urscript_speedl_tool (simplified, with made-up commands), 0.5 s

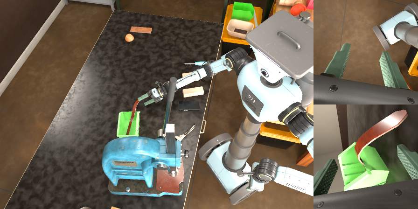R -201 1455 951, -91 32 -26, 26 93 25, 100. L 338 1250 344, -10 99 4, 28 -1 96, 51. Camera 1537, -6 84 53, 100 8 0

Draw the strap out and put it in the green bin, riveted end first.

right: speedl(in_tool([0.015, -0.068, -0.143, 0.00, 0.00, 0.00]), a=5)
right: rq_move(22)
left: speedl(in_tool([0.000, 0.000, 0.000, 0.00, 0.00, 0.00]), a=5)
left: rq_move(137)
